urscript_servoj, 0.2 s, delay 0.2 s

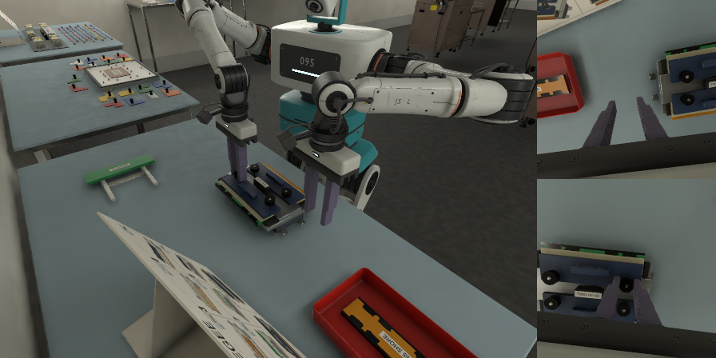R joints 123 6 -124 92 -54 64 83, 434 -9 916, 0 0 -100, -26 -97 0, 26. L joints 108 51 -100 99 101 -93 -148, 469 265 958, 0 0 -100, -25 -97 0, 41. Torso joints 314. Base. Camera 915 506 1404, -62 -52 -59, -65 76 0
servoj([2.1432, 0.1044, -2.1592, 1.6131, -0.9464, 1.1142, 1.4444]) # right
rq_move(204) # right
servoj([1.8794, 0.8974, -1.7371, 1.7314, 1.7687, -1.6152, -2.5761]) # left
rq_move(174) # left
set_torso([0.314])
set_base([0.000, 0.000, 0.0000])

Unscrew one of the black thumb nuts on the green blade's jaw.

servoj([2.0938, 0.1327, -2.0970, 1.6128, -1.0177, 1.1640, 0.9907]) # right
rq_move(254) # right
servoj([1.8787, 0.8977, -1.7374, 1.7323, 1.7681, -1.6144, -2.5756]) # left
set_base([0.000, 0.000, -0.0002])
